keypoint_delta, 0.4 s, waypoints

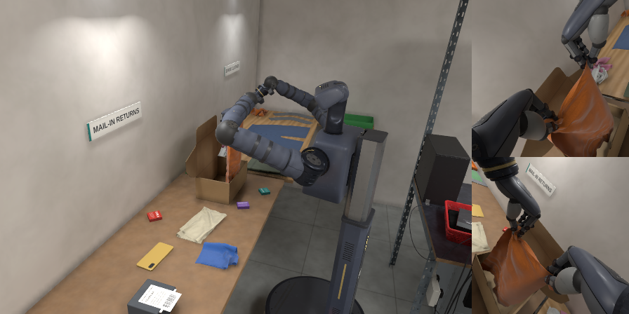R 56 539 1737, -20 98 -3, -97 -20 -15, 0, tips 15 47 123, 22 53 127, 2 47 126, -12 47 122, -28 49 109. L -12 559 1601, -13 98 14, 66 20 -72, 0, tips 13 -38 125, 21 -50 125, 4 -49 126, -13 -47 122, -28 -49 109. Base. Camera 1742, 1 41 91, 100 -3 0

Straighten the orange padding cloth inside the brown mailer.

R511510496510501501501501500t504527485i497479490m503491495l500500500 L505512499504502495504503495t506468485i497519491m501509495r500499500l500500500 B500500500
